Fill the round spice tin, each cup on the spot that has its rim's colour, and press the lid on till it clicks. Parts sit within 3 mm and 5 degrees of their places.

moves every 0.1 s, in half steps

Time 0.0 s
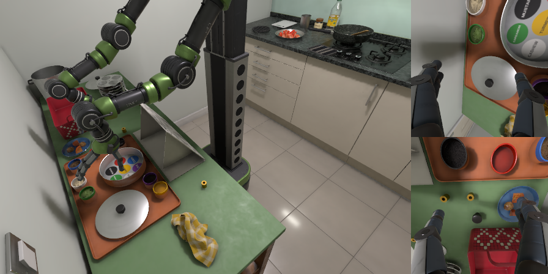C542 R355657461500600500424500436126t500425646i512574647m488574647e397572510 L396649378463588469567548557126t500575645i512426647m488426647e471586441

R504496504 L503498503
R504492504e496484496 L501492501
R504478504e496472496 L501480501e496476496
R504464504e496460496 L501466501e496462496
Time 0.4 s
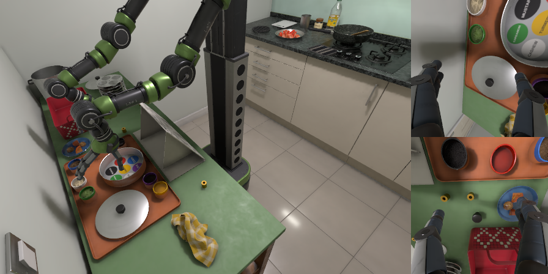C542 R355656461500600500424500436126t500425646i512574647m488574647e397571510 L396647378463588469567548557126t500575645i512426647m488426647e471586441

R504460504e496452496 L503460503e496456496
R504470507e494460495 L503470503e496464496
Re494474495
hold
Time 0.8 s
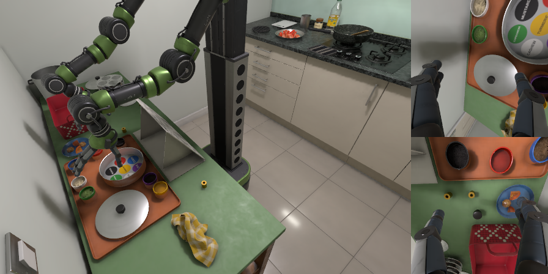C542 R355651462500600500424500436126t500425646i512574647m488574647e397566510 L397643378463588469567548557126t500575645i512426647m488426647e471580441

R503496503
hold
hold
hold
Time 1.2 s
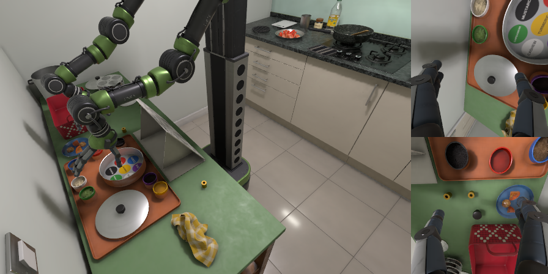C542 R355651461500600500424500436126t500425646i512574647m488574647e397565510 L396643378463588469567548557126t500575645i512426647m488426647e471580441

L507498504500496500500t500495500i500505500m500505500
L514500505503492500500t500488500i500512500m500512500
L527502503507484498500t500488500i500512500m500512500
L540506504511476497500t500489500i500511500m500511500
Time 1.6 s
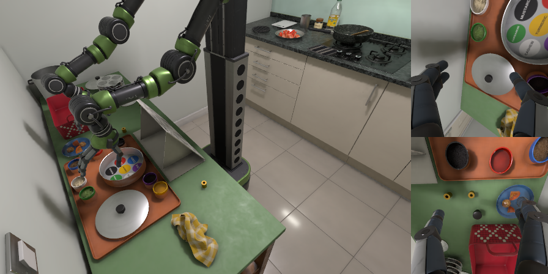C542 R355651461500600500424500436126t500425646i512574647m488574647e397566510 L399643378466589469564546562109t500564646i512438647m488438647e472581441

L551510504515468495500t500489500i500511500m500511500
L557514504517464494500t500489500i500511500m500511500
L561518502518462492500t500489500i500511500m500511500
L562522504520460494500t500489500i500511500m500511500
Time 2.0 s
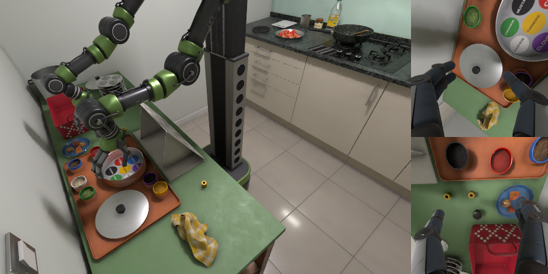C542 R355651461500600500424500436126t500425646i512574647m488574647e397565510 L408646378475593472551537578083t500551646i512451647m488451647e476583441

L562526504520460494500t500498500i500502500m500502500
L562530504518460495500t500487499i500510500m500510500
L561530502517460494500t500496500i500504500m500504500
L561532502517460494500t500488499i500510499m500510499
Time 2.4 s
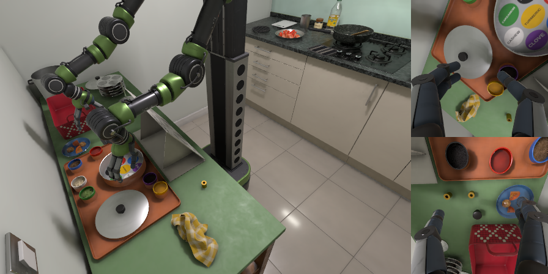C542 R355651461500600500424500436126t500425646i512574647m488574647e397565510 L419652378485596477531526591066t500542646i512458647m488458647e480585439

L562534504520460494500t500502500i500500499m500500499
L562538504520462494500i500499500m500499500
L564538502518462495500
L564540502517462494500t500502500
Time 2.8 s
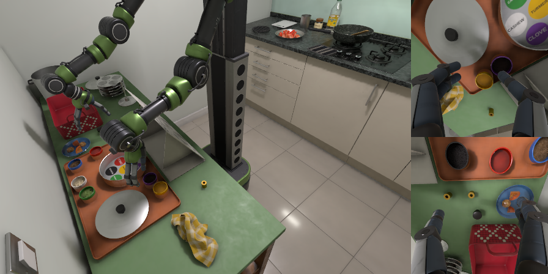C542 R355651461500600500424500436126t500425646i512574647m488574647e397565510 L430659379492599486510515598067t500543646i512459647m488459647e484586437

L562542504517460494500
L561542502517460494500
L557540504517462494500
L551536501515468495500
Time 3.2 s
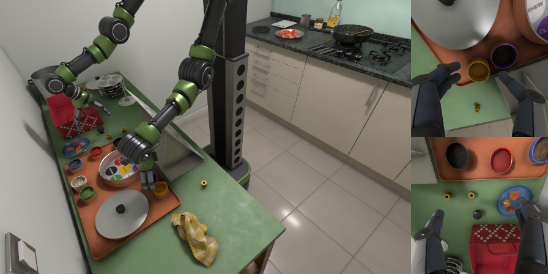C542 R355651461500600500424500436126t500425646i512574647m488574647e397565510 L439665379498600494490506599068t500543646i512458647m488458647e489586435

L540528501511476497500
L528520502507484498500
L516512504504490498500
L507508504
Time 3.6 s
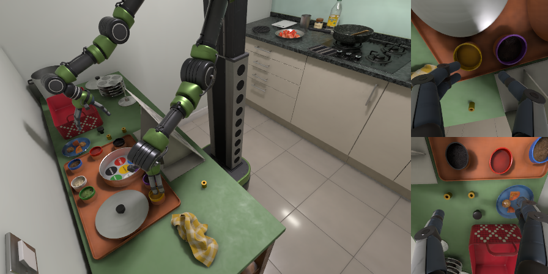C542 R355651461500600500424500436126t500425646i512574647m488574647e397565510 L444670379500600500478500598068t500543646i512458647m488458647e491586433

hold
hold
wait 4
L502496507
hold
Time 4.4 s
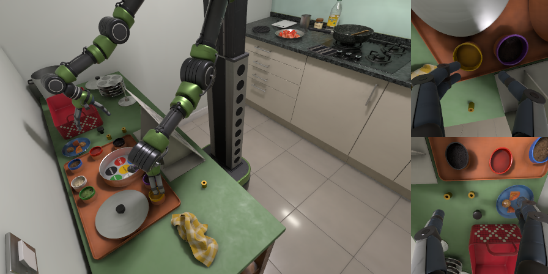C542 R355651461500600500424500436126t500425646i512574647m488574647e397565510 L445670379500600500477500597068t500543646i512458647m488458647e490585432

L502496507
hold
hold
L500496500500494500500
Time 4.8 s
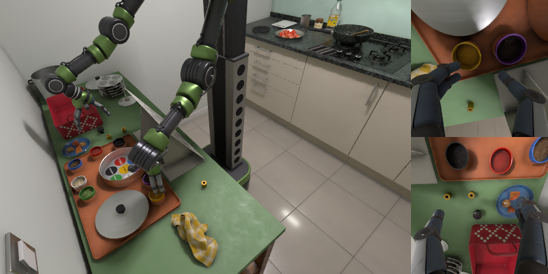C542 R355651461500600500424500436126t500425646i512574647m488574647e397565510 L445670379500600500477500597068t500543646i512458647m488458647e491586433

L500496497500488500500
L497496492499476501500
L497496489499468501500
L494496486499460501500
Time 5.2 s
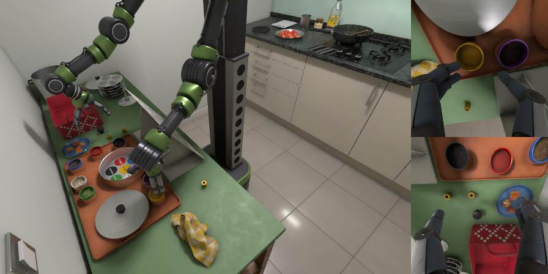C542 R355651461500600500424500436126t500425646i512574647m488574647e397565510 L444670378500600500466500594068t500543646i512458647m488458647e491586433

L494496483500456500500
L492496485500454500500
L492496485500454500500
L492496485499456501500
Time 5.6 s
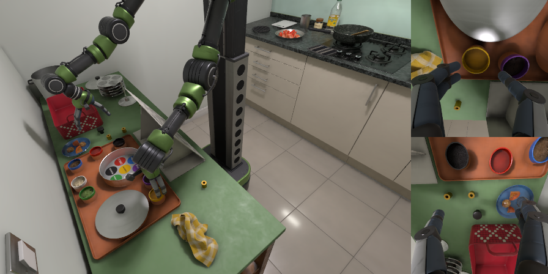C542 R355651461500600500424500436126t500425646i512574647m488574647e397565510 L443670375500600500443500582068t500543646i512458647m488458647e493586433

L494496486499458501500
L497496489499466501500
L498498493500474500500
L500500497
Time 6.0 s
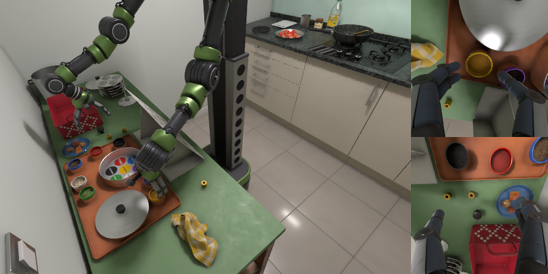C542 R355651461500600500424500436126t500425646i512574647m488574647e397565510 L442670372500600500426500568068t500543646i512458647m488458647e494587433

L500502500
L500502503
hold
hold
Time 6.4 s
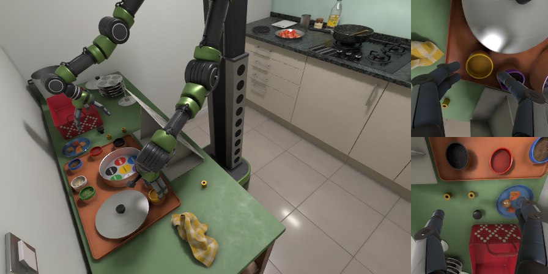C542 R355651461500600500424500436126t500425646i512574647m488574647e397565510 L442670372500600500425500566068t500543646i512458647m488458647e494587433

L500498503
hold
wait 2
L501510501500494500500
L500522500500490500500
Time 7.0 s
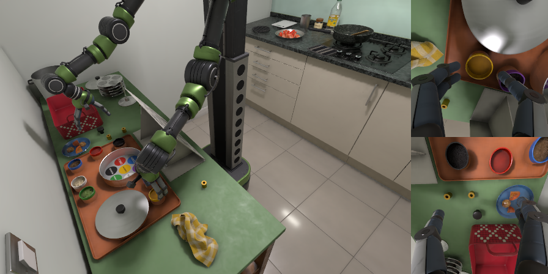C542 R355651461500600500424500436126t500425646i512574647m488574647e397565510 L441671372500600500424500565068t500543646i512458647m488458647e494587433

L501534501500490500500
L501534501t500496500i500504500m500504500
L501526501t500488500i500512500m500512500
L500514503t500496500i500503500m500503500
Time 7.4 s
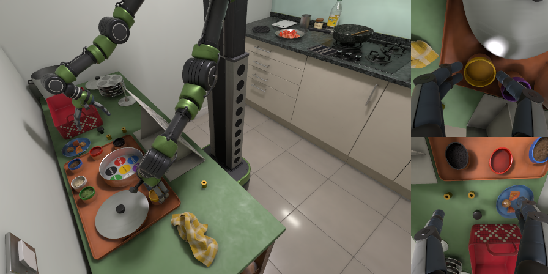C542 R355651461500600500424500436126t500425646i512574647m488574647e397565510 L442677371500600500422500562055t500537646i512464647m488464647e492584430

Lt500498500i500502500m500502500
Lt500499500i500501500m500501500
Lt500492499i500507499m500507499
L502494504t500486497i500511498m500511498
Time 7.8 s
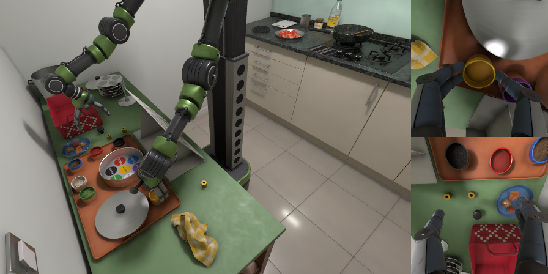C542 R355651461500600500424500436126t500425646i512574647m488574647e397565510 L441678371500600500422500562052t500535646i512466647m488465647e492584430

L502482504t500483496i500513497m500513497
L499466504i500512498
L491438513i500513498m500514498
L477418525
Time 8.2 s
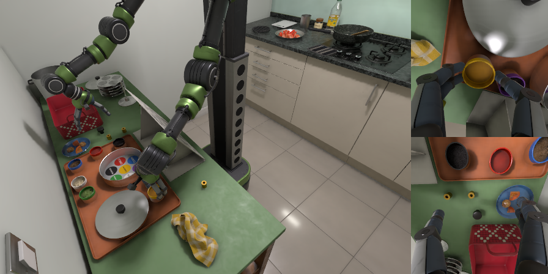C542 R355651461500600500424500436126t500425646i512574647m488574647e397565510 L440671372500600500422500562050t500534645i512467646m488466646e493587433

L453418547497504500500
L431436565
L415464579500506500500
L407482585501506499500
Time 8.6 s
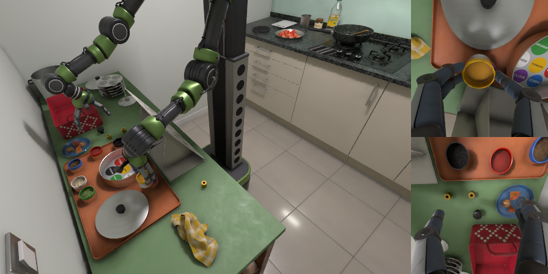C542 R355651461500600500424500436126t500425646i512574647m488574647e397565510 L431662381500600499423501563050t500534645i512467647m488466647e492591441

L405492587501506501500
L405496587500506500500
L407496588501506501500
L407496588500506500500
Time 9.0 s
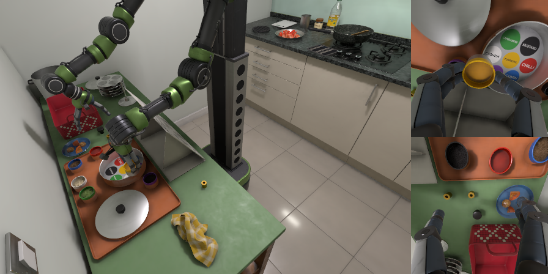C542 R355651461500600500424500436126t500425646i512574647m488574647e397565510 L414661395501600499425501566050t500534645i512467647m488466647e486591447

L410496585501506501500
L415496579499506501500
L431496565500506503500
L451498547
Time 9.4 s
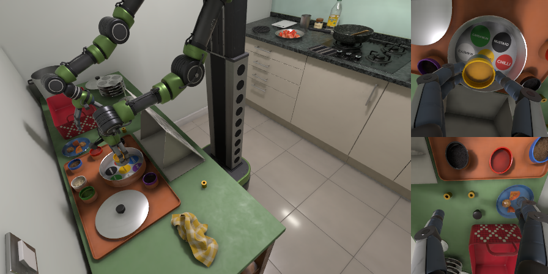C542 R355651461500600500424500436126t500425646i512574647m488574647e397565510 L400661409500600499428501569050t500534645i512467647m488466647e479590450

L475502526
L489504512
L499506504
L501506501
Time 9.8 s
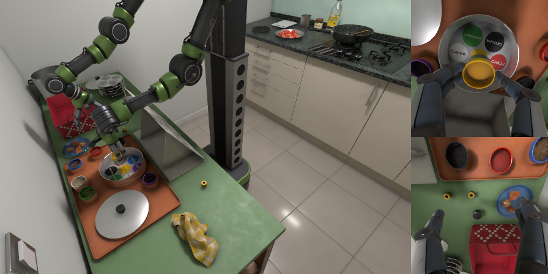C542 R355651461500600500424500436126t500425646i512574647m488574647e397565510 L396662412500600500428500570050t500534645i512467647m488466647e477589451

L504506501
L501504501
L501502501
hold
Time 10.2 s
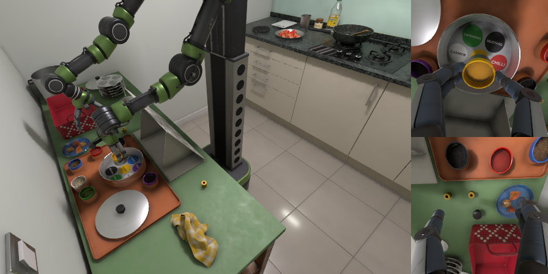C542 R355651461500600500424500436126t500425646i512574647m488574647e397565510 L396663412500600500428500570050t500534645i512467647m488466647e477589451

hold
hold
hold
L504498501
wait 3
L500502500
L501510499500500497500
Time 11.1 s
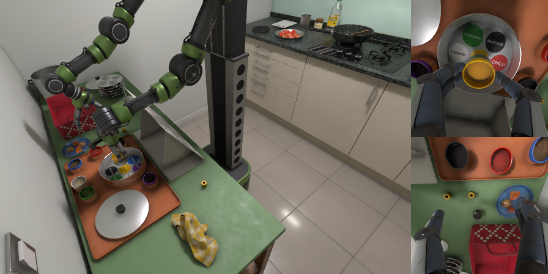C542 R355651461500600500424500436126t500425646i512574647m488574647e397565510 L396664412500600500428500570050t500534645i512467647m488466647e477589450

L501526499
L501542501
L501552501
L501552501
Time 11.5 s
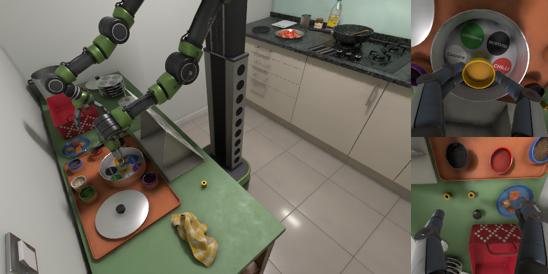C542 R355651461500600500424500436126t500425646i512574647m488574647e397565510 L396671411501600500428501570050t500534645i512467647m488466647e475586448

L503542503
L503526503t500489498i500509498m500510498
L503514503t500496500i500503500m500504500
L501506501t500501500i500499500m500499500
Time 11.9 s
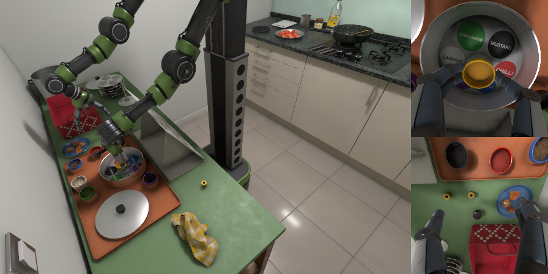C542 R355651461500600500424500436126t500425646i512574647m488574647e397566510 L396676411501600500428501570052t500535645i512466647m488466647e472584446

Lt500502500i500498500m500498500
Lt500503500i500497500m500497500
Li500497500m500497500
Lt500502500
hold
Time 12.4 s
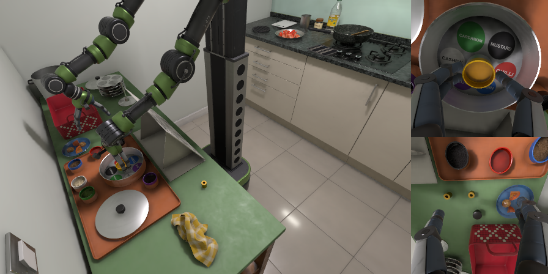C542 R355651461500600500424500436126t500425646i512574647m488574647e397565510 L396677411501600500428501570059t500538645i512463647m488462647e471583446

Lt500501500
L503490503t500501500
L503476503
L511460497499506501500
L529444486499514501500
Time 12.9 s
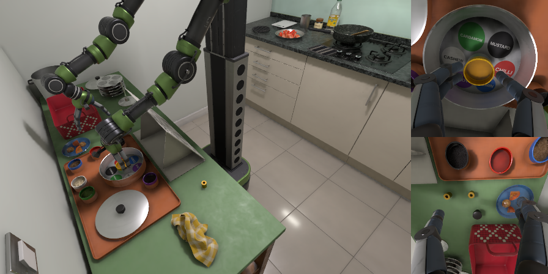C542 R355651461500600500424500436126t500425646i512574647m488574647e397565510 L396674411501600500429501570059t500539645i512463647m488462647e473585447

L550448476501524501500t500504500i500495500m500496500
L570466464501534501500
L581488458501540499500i500496500
L586500455500542500500t500502500
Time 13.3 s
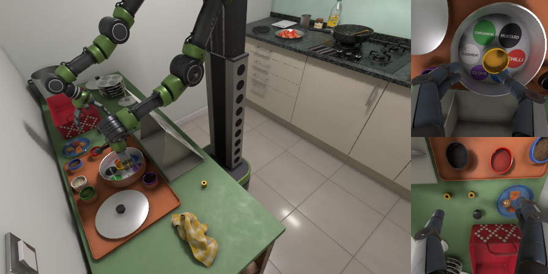C542 R355651462500600500424500436126t500425646i512574647m488574647e397565510 L406667405500600500442500581066t500542645i512459647m488459647e479588447

L586506455500544500500
L588506456500544500500
L585506456500544500500
L583504458501542499500
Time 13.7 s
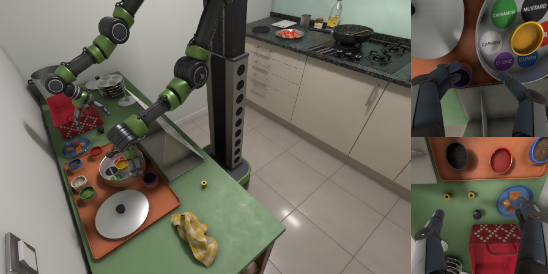C542 R355651461500600500424500436126t500425646i512574647m488574647e397565510 L421669397499600500465500594068t500543645i512458647m488458647e484588443

L572504464501536499500
L556502473501526499500
L533504485500516500500
L517504494499508499500
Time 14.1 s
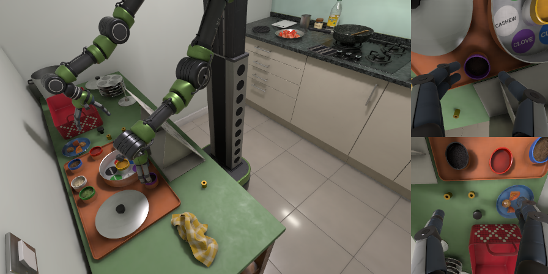C542 R355651461500600500424500436126t500425646i512574647m488574647e397565510 L431670391499600501482499598068t500543645i512458647m488458647e486587439

L506504500
hold
hold
hold
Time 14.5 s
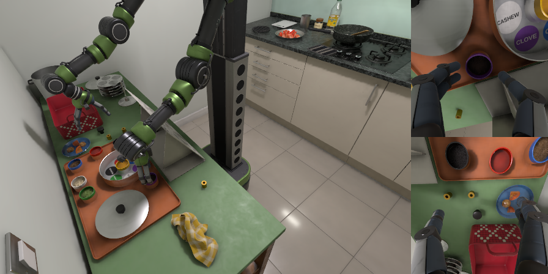C542 R355651461500600500424500436126t500425646i512574647m488574647e397565510 L431671391500600500483500599068t500543645i512458647m488458647e486587438

hold
L503498503
L503506503
L501518501
L500528500
L500534500
